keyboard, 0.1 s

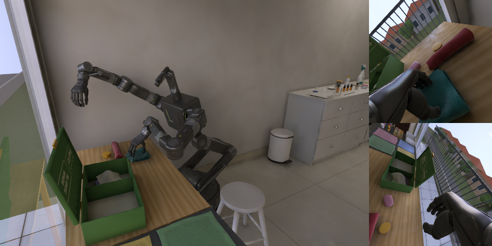R -605 346 1275, 0 100 0, -10 0 -100, 28, tips 15 26 124, 21 68 126, 4 68 125, -13 69 122, -28 71 109. L -315 685 1286, 0 100 0, 90 0 44, 60, tips 15 -9 124, 21 -84 126, 4 -84 126, -13 -85 122, -28 -87 110. Base. Camera 1419, -1 35 94, 100 1 0

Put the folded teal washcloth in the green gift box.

L> f4
